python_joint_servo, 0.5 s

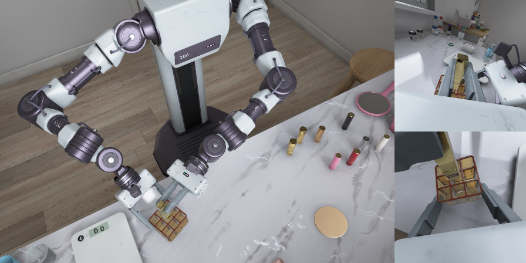R joints 29 74 -31 114 -46 -15 -95, 547 -351 24, 67 30 -68, 41 -91 0, 83. L joints 68 -5 -91 73 6 -12 -112, 578 -346 120, 41 -91 -7, -91 -41 0, 20. Torso joints 564. Camera 917 -331 880, -55 20 -81, 44 89 -9
right.servo_j([0.503, 1.300, -0.544, 1.991, -0.800, -0.258, -1.651])
right.gripper.move(0.083)
left.servo_j([1.179, -0.089, -1.587, 1.268, 0.112, -0.207, -1.948])
left.gripper.move(0.020)
torso.move(0.564)

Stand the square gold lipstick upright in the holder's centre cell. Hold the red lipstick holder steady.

right.servo_j([0.503, 1.299, -0.544, 1.991, -0.802, -0.261, -1.652])
right.gripper.move(0.078)
left.servo_j([1.144, -0.097, -1.609, 1.225, 0.140, -0.161, -1.971])
left.gripper.move(0.012)
